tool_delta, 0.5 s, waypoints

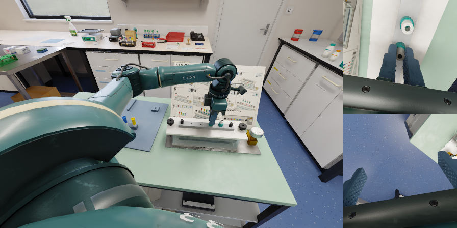R 356 72 71, 0 100 0, -68 0 74, 110. L 164 387 422, 0 100 0, -10 0 -100, 12. Base. Head 47 40. Camera 514, 0 64 76, 100 0 0

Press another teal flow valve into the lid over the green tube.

R501499500 L500500496500499501520 B500500500 E499500
